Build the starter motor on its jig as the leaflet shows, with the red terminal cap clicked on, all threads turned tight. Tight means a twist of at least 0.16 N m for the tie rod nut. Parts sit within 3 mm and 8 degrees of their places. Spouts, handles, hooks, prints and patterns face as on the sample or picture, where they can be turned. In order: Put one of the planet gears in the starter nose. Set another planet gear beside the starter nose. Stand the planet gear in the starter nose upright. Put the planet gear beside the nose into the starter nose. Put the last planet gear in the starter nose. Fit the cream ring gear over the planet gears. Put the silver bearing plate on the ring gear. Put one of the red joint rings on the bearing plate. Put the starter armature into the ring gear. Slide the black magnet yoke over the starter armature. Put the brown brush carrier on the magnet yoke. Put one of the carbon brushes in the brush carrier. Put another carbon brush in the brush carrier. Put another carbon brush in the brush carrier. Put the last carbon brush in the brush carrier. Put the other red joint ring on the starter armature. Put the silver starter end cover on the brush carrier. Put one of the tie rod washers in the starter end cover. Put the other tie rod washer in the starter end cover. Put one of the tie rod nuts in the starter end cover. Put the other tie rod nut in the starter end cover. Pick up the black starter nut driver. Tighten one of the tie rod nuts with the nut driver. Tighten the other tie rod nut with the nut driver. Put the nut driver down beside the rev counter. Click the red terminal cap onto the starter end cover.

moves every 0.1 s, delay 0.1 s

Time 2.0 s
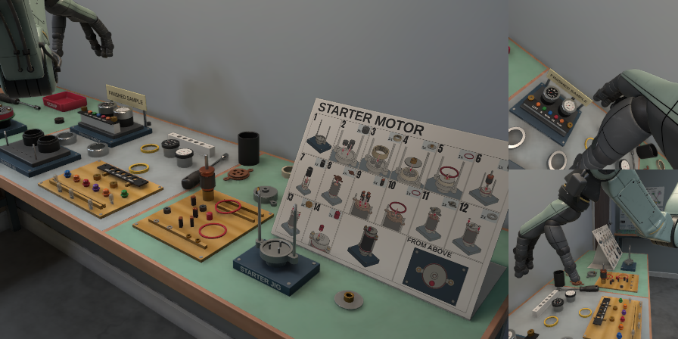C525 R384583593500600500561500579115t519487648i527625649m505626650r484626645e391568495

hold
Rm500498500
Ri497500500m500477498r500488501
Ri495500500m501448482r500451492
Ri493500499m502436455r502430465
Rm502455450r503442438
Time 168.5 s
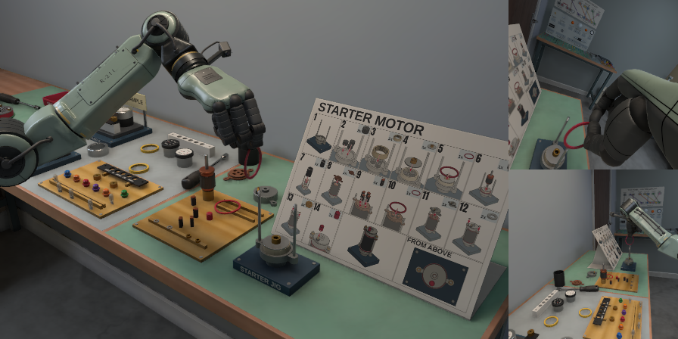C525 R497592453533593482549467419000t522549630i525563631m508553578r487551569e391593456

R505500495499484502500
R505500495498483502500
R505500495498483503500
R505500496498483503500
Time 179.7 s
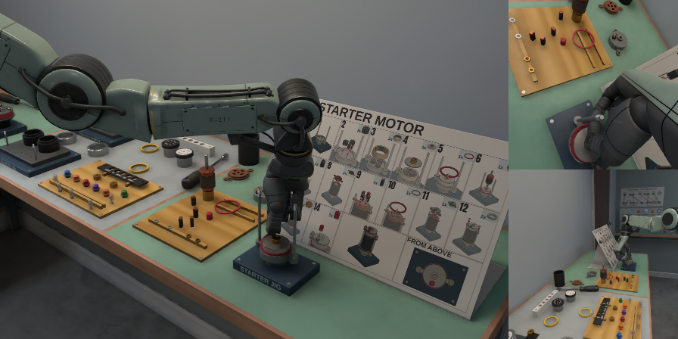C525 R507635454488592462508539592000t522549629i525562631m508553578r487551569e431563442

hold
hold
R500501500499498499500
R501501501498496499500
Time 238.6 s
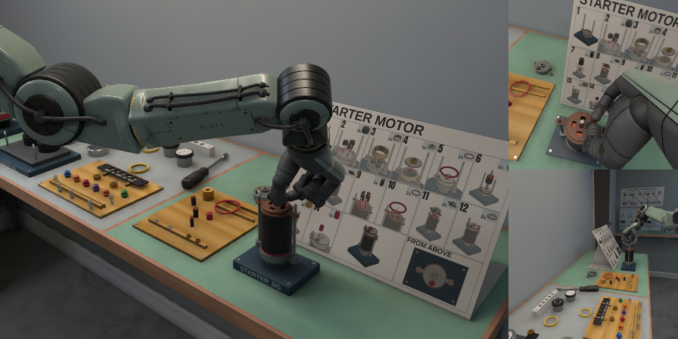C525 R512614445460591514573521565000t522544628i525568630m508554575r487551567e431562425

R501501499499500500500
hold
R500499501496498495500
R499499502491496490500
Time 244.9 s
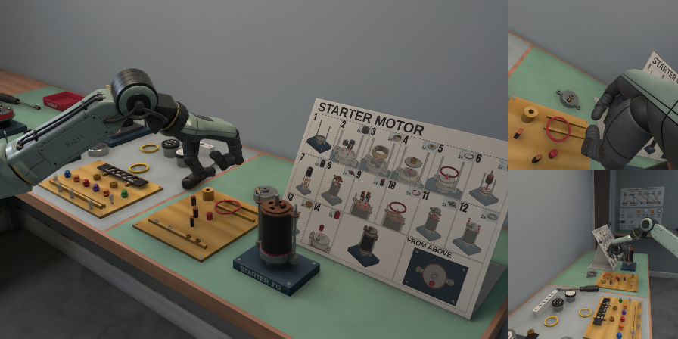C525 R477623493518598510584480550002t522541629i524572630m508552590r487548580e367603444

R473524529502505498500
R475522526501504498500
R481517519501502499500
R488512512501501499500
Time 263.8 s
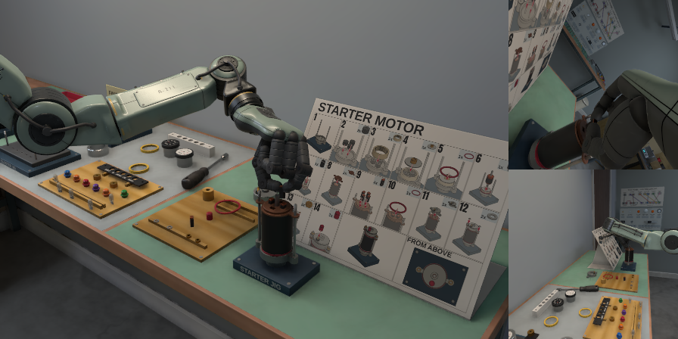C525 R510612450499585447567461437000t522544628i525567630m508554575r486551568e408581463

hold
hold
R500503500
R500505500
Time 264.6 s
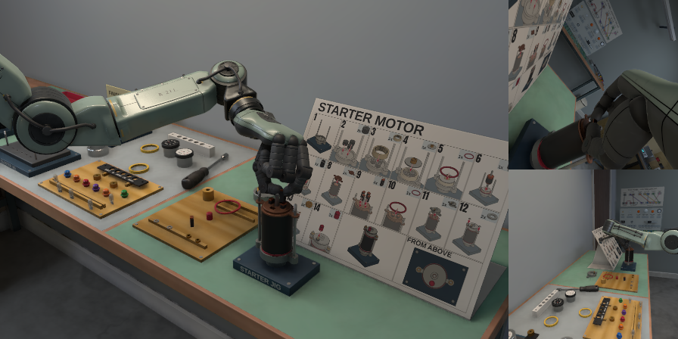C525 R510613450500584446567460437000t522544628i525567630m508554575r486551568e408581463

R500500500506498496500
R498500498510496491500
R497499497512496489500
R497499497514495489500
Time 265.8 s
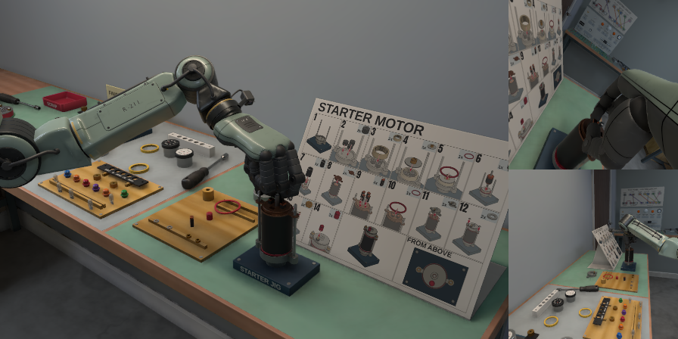C525 R510614449518597484567476430000t522544628i525567630m508554575r486551568e399590453

R501501498507500508500
R501501499502500503500
hold
hold
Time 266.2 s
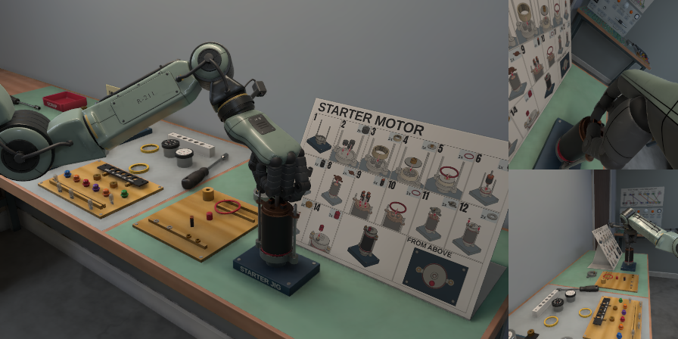C525 R510615449508599492569489429000t522544628i525567630m508554575r486551568e402588452

R500501500
hold
hold
R500501500
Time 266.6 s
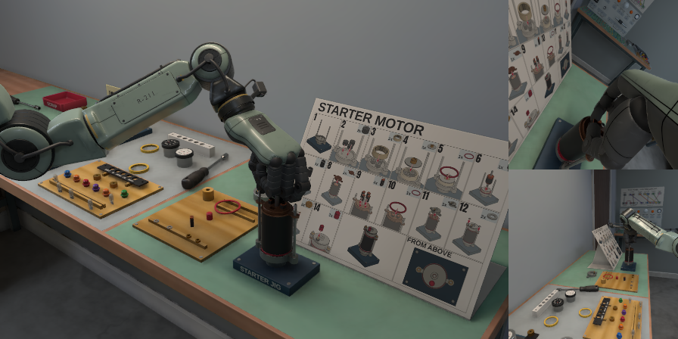C525 R510615449508599492569489429000t522544628i525567630m508554575r486551568e402588452

R500502499
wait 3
Rt501504498i501496498
Rt499500500i500499500
Rt500499500i500501500
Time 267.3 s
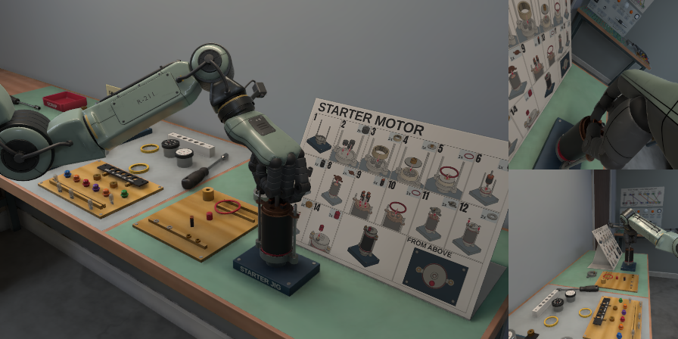C525 R510615449508599492569489429000t522544628i525567630m508554575r486551568e402588452

Rt500499500
Rt500499500i500501500
Rt500499500i500501500
Rt500498500i500502500
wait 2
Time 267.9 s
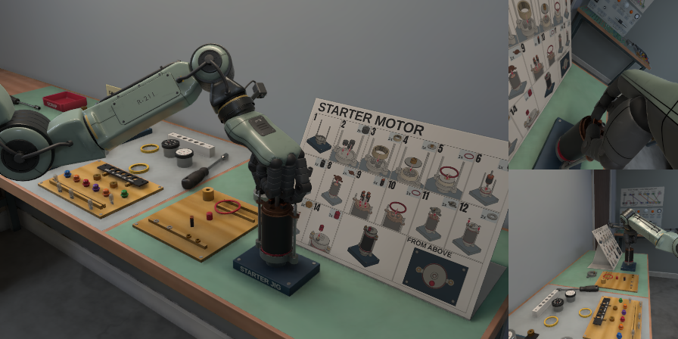C525 R510615449508599492569489429002t523541628i525570630m508554575r486551568e402588452

hold
R500493500i500499500
R500487500
R502487498498500498500i500501500m500499502r500499502
R504492496496500496500t500501500m500499507r500499506
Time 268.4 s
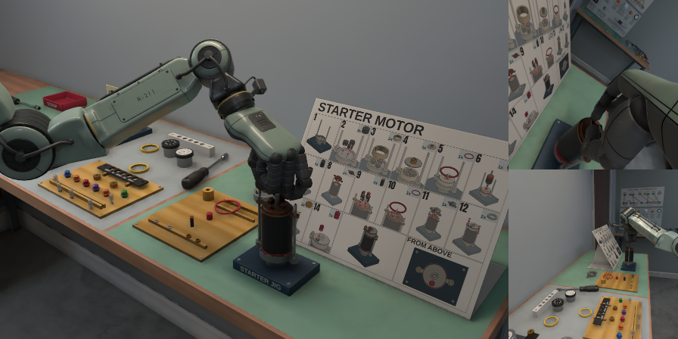C525 R510613449508599492569488429003t522540628i525570630m508554575r486551568e403588452

R506497496495500496500t500501501r500497508
R506500496495500496500m499500507r500498507
R504504497497500496500m499500507r500499506
R502507498m500499506
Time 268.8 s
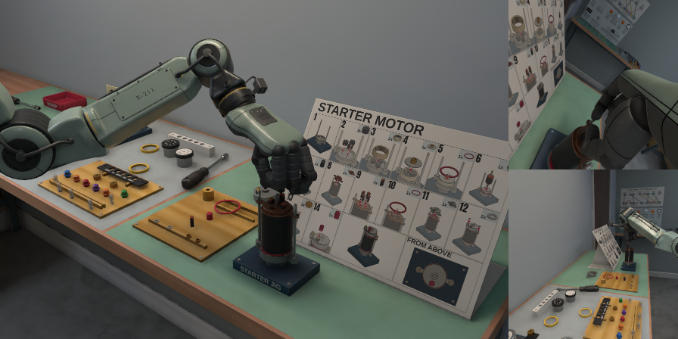C525 R513611447514598484568479430002t523541629i525571630m508553584r486548576e402588452

R500509499499500499500
R499510499m500500502
R500508499
Rt499498501
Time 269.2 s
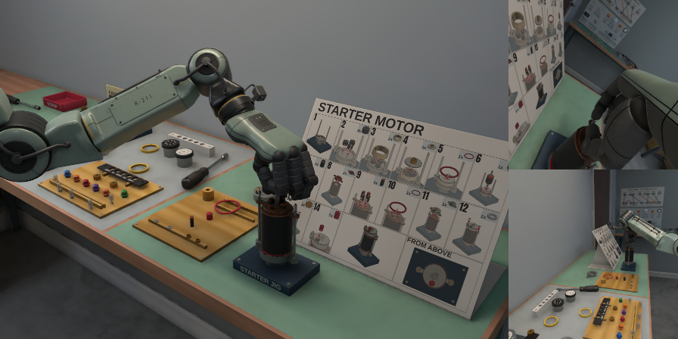C525 R513614446516597484568477430001t523542628i525572630m508552589r486548579e401589452

hold
hold
hold
hold
R500496500t500497502
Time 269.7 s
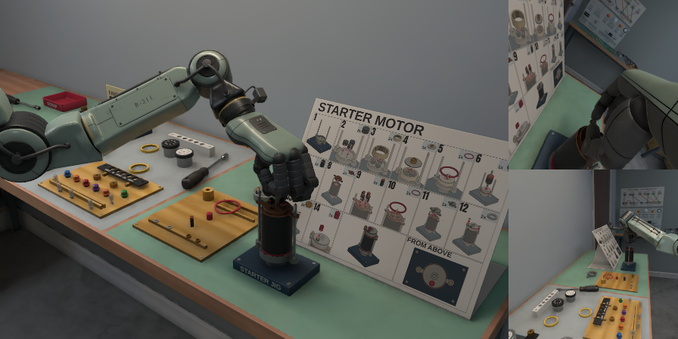C525 R513614446516597484568477430001t522542628i525572630m508553589r486548579e401589452

R499490500
R500486500t500499501
R500486500t500501499
R500491500
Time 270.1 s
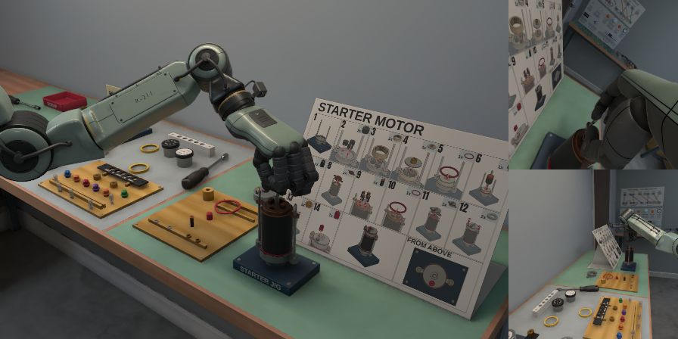C525 R513610446516597483568477430004t522539630i525572630m508553589r486548579e402589452

hold
hold
R500499499
R500495499e500495500
R500488500e500488500
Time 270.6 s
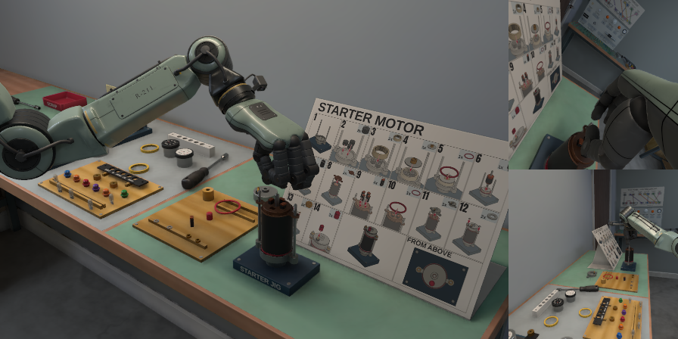C525 R513608446516597483568477430003t522540629i525572630m508553589r486548579e402588452

R500481500e500482500
R499475500e501479500
R499474500e501478500
R500477500e501479500
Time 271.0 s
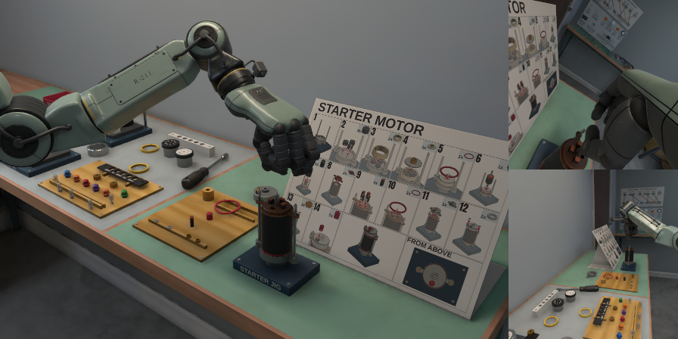C525 R513600446516597483568477430003t522540629i525572630m508553589r486548579e402581452

R501481500e500480500
R500482500e500480500
R500480500e500480500
R500480500e500480500
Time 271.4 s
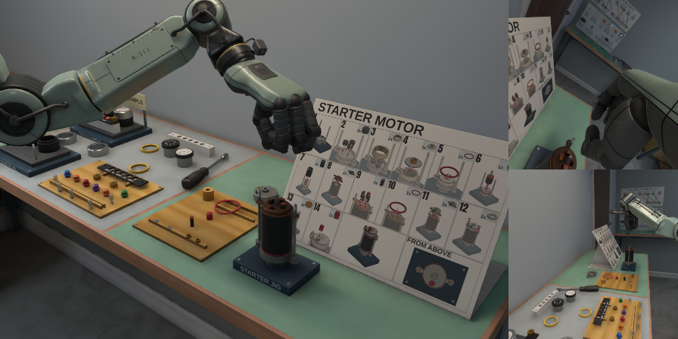C525 R513589446516597483568477430003t522540629i525572630m508553589r486548579e403570453

R500485500e498481500
R500493500e498487499
hold
hold
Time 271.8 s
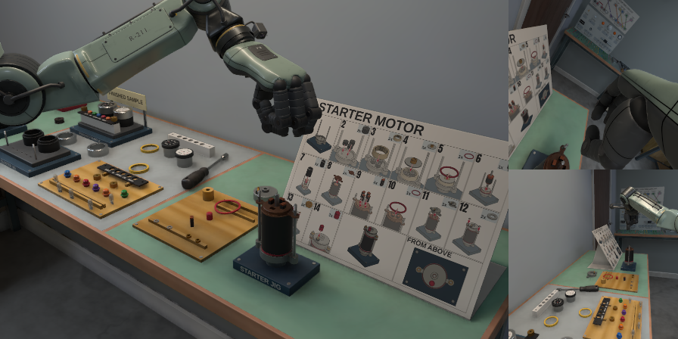C525 R513584446516597483568477430003t522540629i525572630m508553589r486548579e402564452

hold
hold
R495501505501502499500
R489504511502506498500
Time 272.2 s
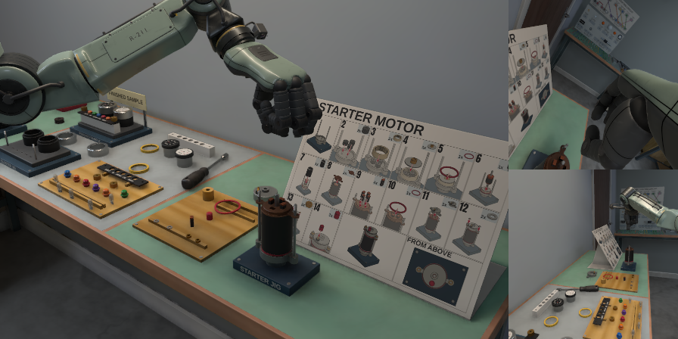C525 R513584446516597484567477430003t522540629i525572630m508553589r486548579e402564453

R481507519502510497500
R476510526503513496500
R472514530504515496500
R469519530504516498500
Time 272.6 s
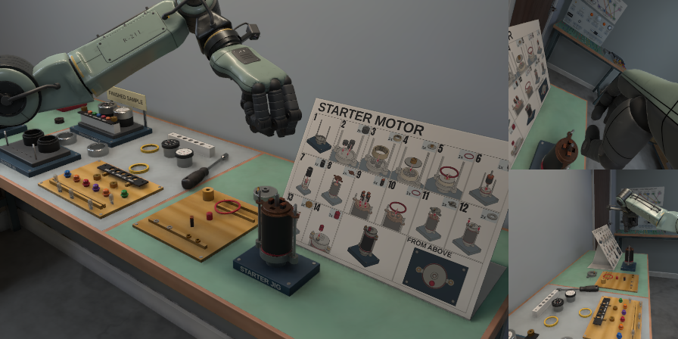C525 R506587454518597485556477420003t522540629i525572630m508553589r486548579e398566456

R468524529504517500500
R469527527504517501500
R469530525505516502500
R470533523505515503500
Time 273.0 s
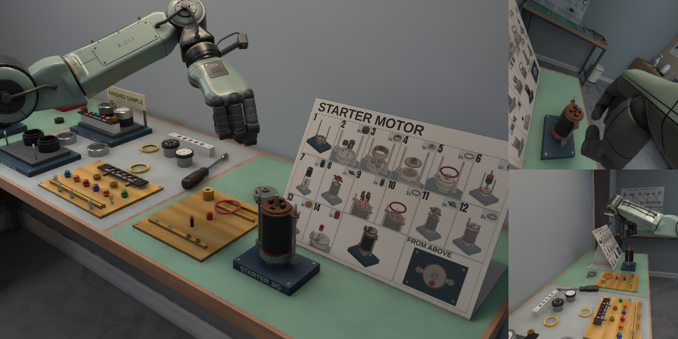C525 R490598468517598487531482407003t522540629i525572630m508553589r486548579e393567463

R471535520504514503500
R472536518504514503500
R473538517503514504500
R475539516502513505500
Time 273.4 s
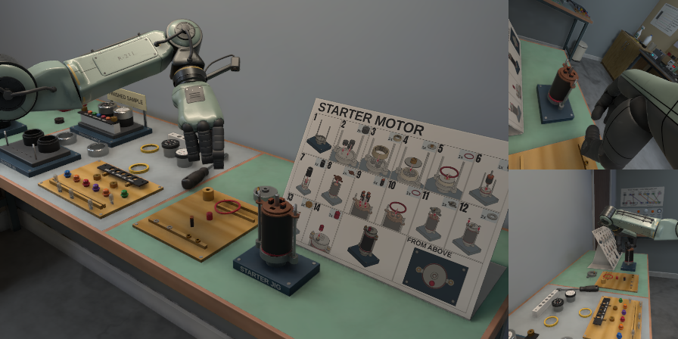C525 R477614477511599489510488401003t522540629i525572630m508553589r486548579e392567466

R476538514502511506500
R478535511502510506500
R484526509502508504500
R490517505501506503500
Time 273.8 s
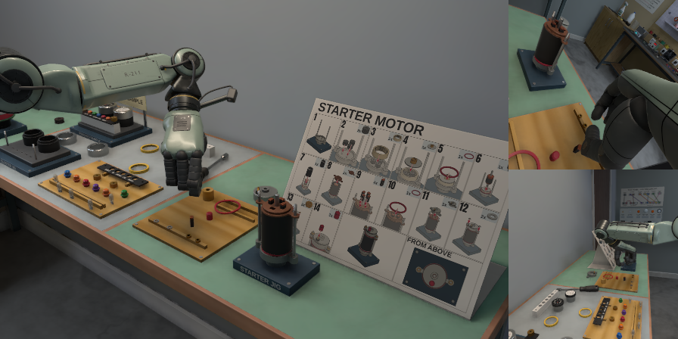C525 R468629482503599490496490401003t522540629i525572630m508553589r486548579e393565469

R495508502
hold
hold
hold
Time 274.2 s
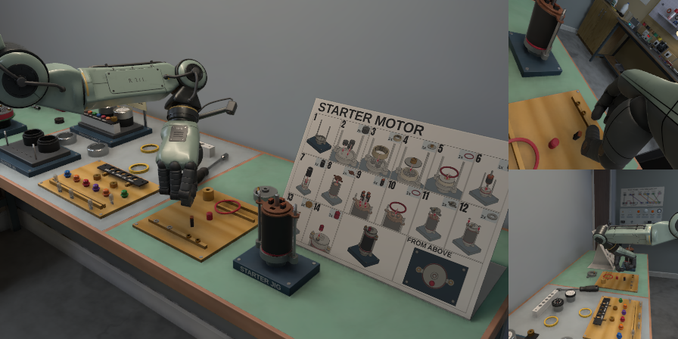C525 R465634484500600490491490401003t522540629i525572630m508553589r486548579e395563471

R500508500t500499500i499502500
R500517500
R500521500
R500520500
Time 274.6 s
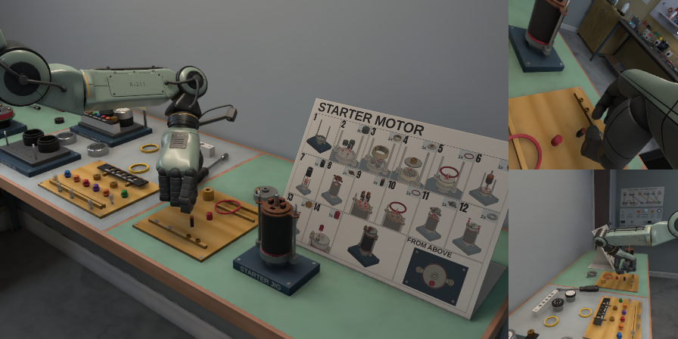C525 R465639483499600490491490401004t522540629i524573630m508553589r486548579e395563471

R500516500501500501500
R499512500
hold
R500501500
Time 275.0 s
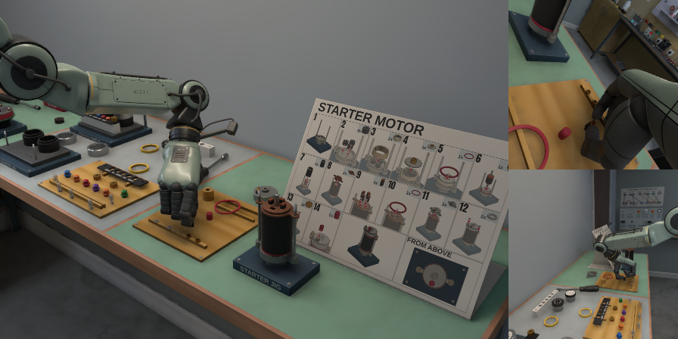C525 R464645483498600491491491401005t522540629i524573630m508553589r486548579e398561473

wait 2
R501500500t500504500i500497500
R502500500t500505500i501495500
Rt500505500
Rt500503500i501495500
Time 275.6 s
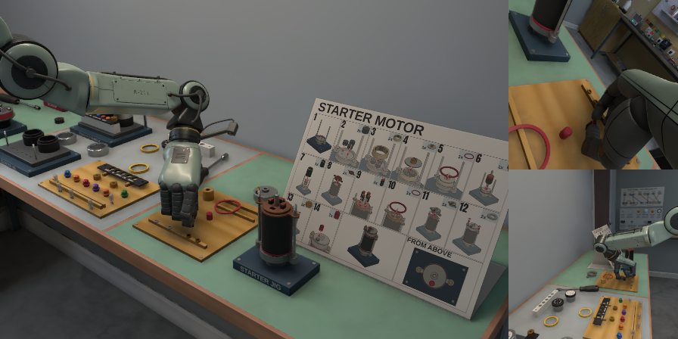C525 R465645483499600491491491401000t522543629i524570631m508553589r486548579e399560473

Rt500500499i500499499
Rt501503497i501496497m500500497r500501498
Rt501507496i501493496m500500496r500500496
hold
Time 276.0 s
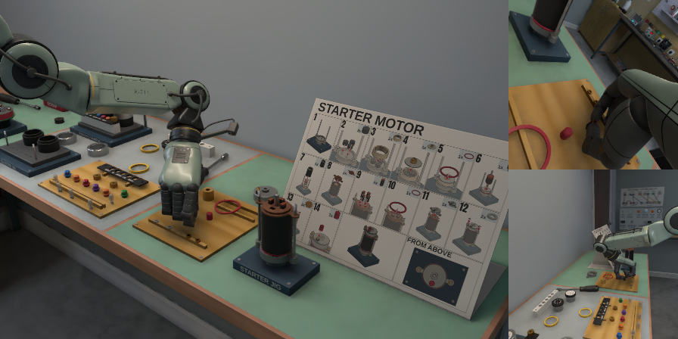C525 R465645483499600491491491401000t522544628i525569630m508553589r486548579e399560473

Rt501508497i501493497m500500496r500500497
Rm500500496r500500497
Ri501492497m500500496r500501497
Rm500500496r500501497
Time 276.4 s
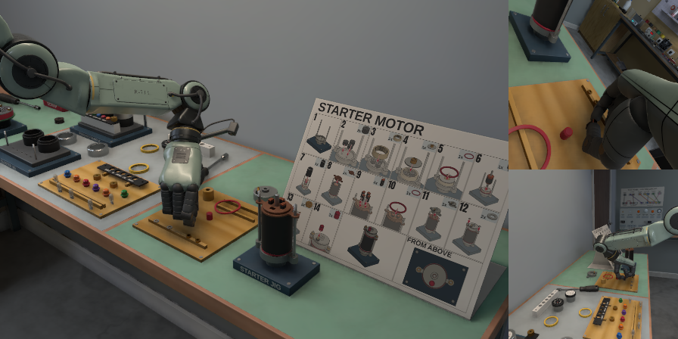C525 R465645483499600491491491401000t522545628i525568630m508553583r486548574e399560473

Rm500500496r500501497
R500499500
R500491500500500499500m500500497r500501497
R502482498500499499500
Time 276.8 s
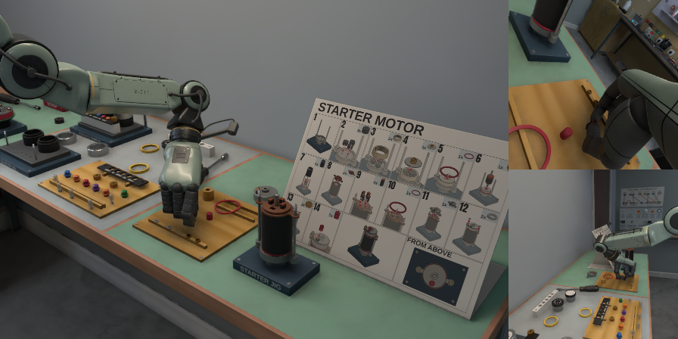C525 R465645484499600491491491401000t522544628i525568631m508553578r486550570e398561473

R506475494501496498500m500501498r500501498
R510471489502493497500
R514468485503491496500
R518466481504489495500
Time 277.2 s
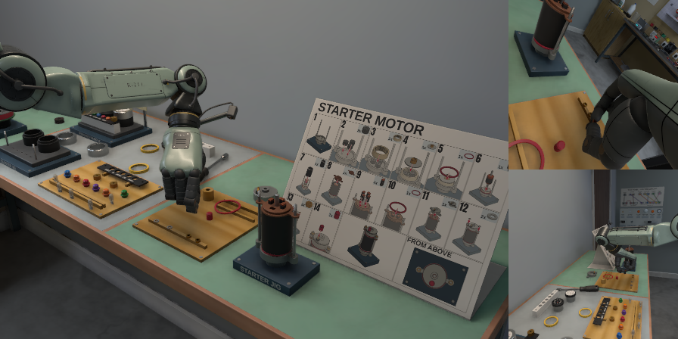C525 R469633481503600494498494400000t522544628i525567631m508554576r486551568e391567466

R522466478505487494500
R525466475506485494500
R526467472507484493500
R527471470507484493500
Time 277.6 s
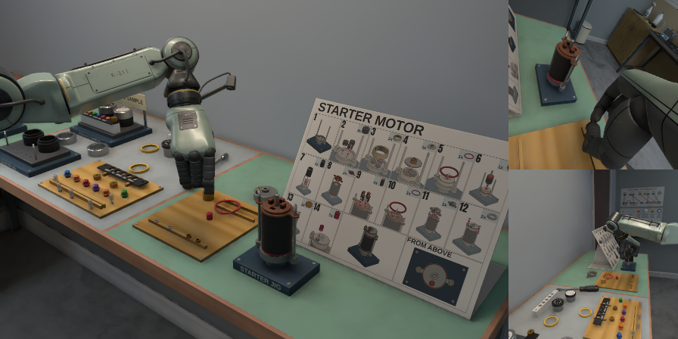C525 R479618471511599504519502402000t522544628i525567631m508554576r486551568e386572457

R527477470507484494500
R528482471508484495500
R528488470509484495500
R528493469509484495500
